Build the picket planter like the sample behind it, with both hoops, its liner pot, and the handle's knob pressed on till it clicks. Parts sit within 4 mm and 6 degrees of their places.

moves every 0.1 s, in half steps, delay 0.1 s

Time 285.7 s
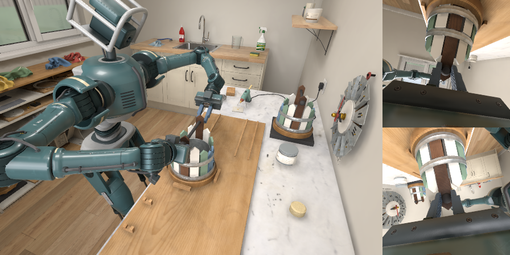C532 R492610393532547583407499536022e401575331 L508610434467547418593501463022e512573553

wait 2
L500500500
R502500499 L500500500500498500500
R504500499500498500500
hold
R501500497
L500500500
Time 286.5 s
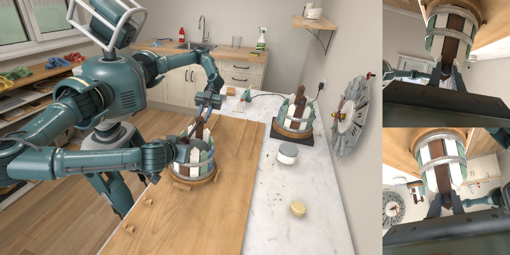C532 R492610392531546583406499535022e402575331 L508611434468547418593501464022e512573553

hold
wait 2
R501500502
R501500504 L499500498
R503500507
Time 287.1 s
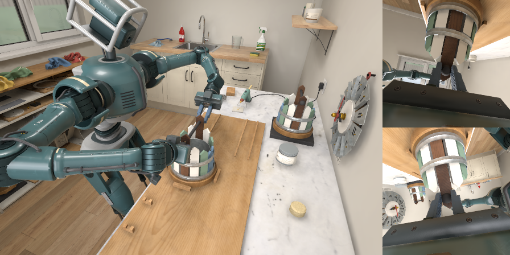C532 R492610393531547583406499535022e402575331 L508610434468547418593501464022e512573553

R504500509
R504500511
R504500511
R500500500
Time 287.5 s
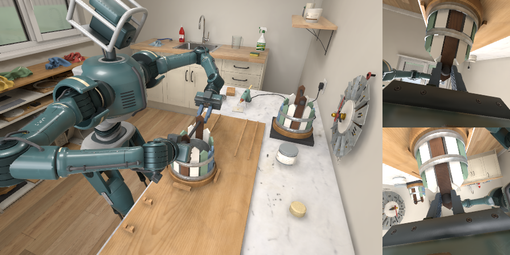C532 R493611394531547583407499535022e403575331 L508611435468548418593501464022e512573553

hold
hold
hold
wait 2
R500500506 L497500493
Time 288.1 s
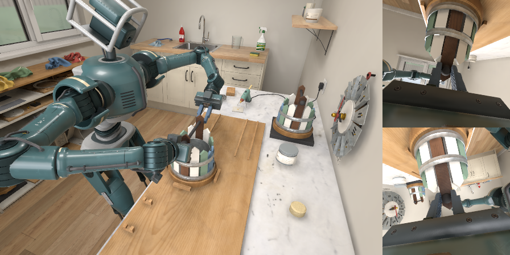C532 R493611394531547583406499535022e403575331 L508611434468548418593501464022e512573553

R502500512 L494500490
R501498514 L494500490
L494500490
hold
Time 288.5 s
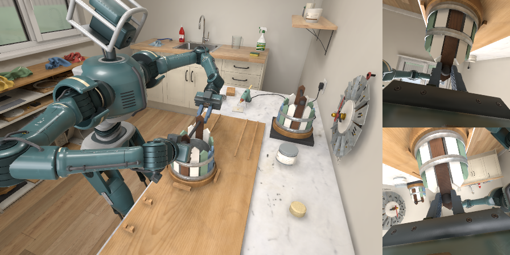C532 R493611394531547582407499536022e403575331 L508610434468548418593500464022e512573552

L494500490
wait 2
R500500506 L497502497
R497500499 L501502502
R499502496 L501502504
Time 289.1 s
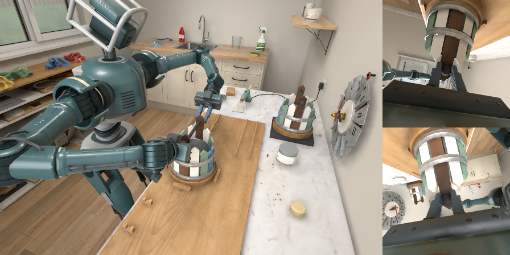C532 R493610394531547583407499535022e403575331 L508610434468548418593500464022e512573553

hold
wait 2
R499498498 L503500501
R500500500500500500518 L502500499500500500518
hold
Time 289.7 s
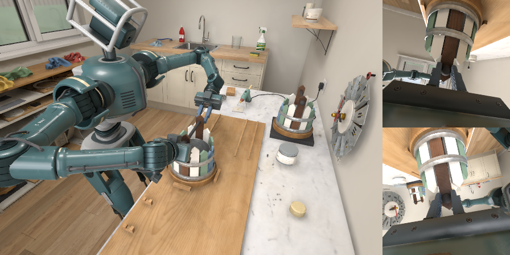C532 R493611394531547583407499536022e403575331 L508611434468547418593501464023e512573553

L500500500
hold
R499498498 L501498502
R493496483 L507496517
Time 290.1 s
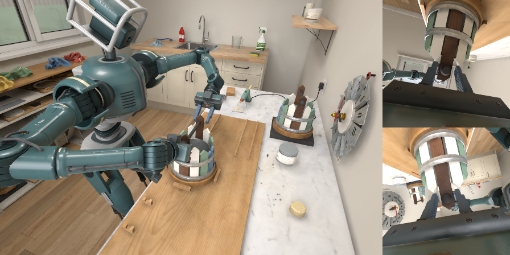C532 R493611394531547583406499535040e403575331 L508611434468547418593501464040e512573553

R487490466 L513490534
R480484450 L518484551
R477478440 L521478560
R476472438 L524474562
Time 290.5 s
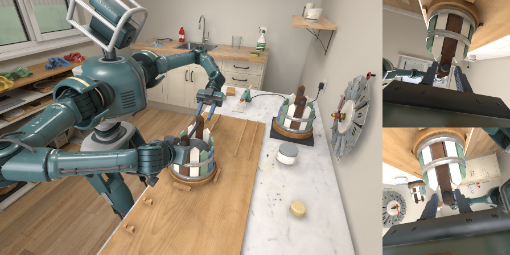C532 R490608386531547583407499535040e397576331 L511608442468547418593501464040e507574561

R478470442 L523470560
R481476452 L519474548
R486482465 L514482535
R493490481 L507490517
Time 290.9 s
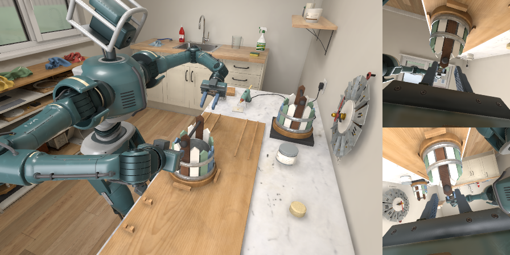C532 R485602375531546583407499536040e392577332 L516602453468547418593500464040e501575568

hold
hold
hold
hold
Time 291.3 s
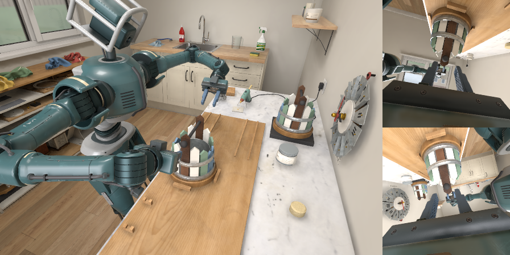C532 R485602373531547583406499535040e392577332 L516602455468548418593501464040e501575568

hold
hold
hold
hold
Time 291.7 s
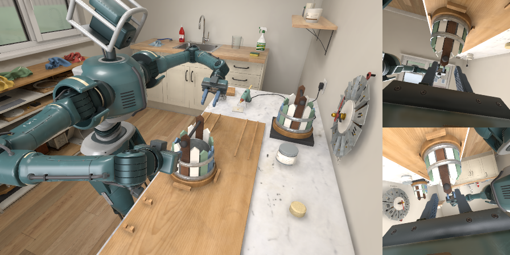C532 R485602373531547583406499535040e392577332 L516602455468548418593501464040e501575568

hold
hold
hold
hold
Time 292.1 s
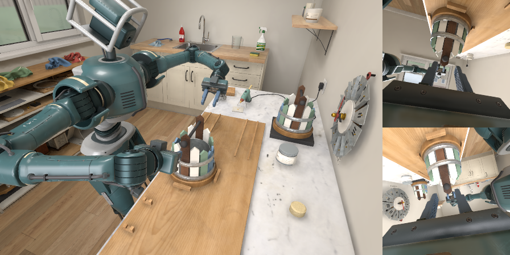C532 R485602373531547583406499535040e392577332 L516602455468548418593501464040e501575568

done
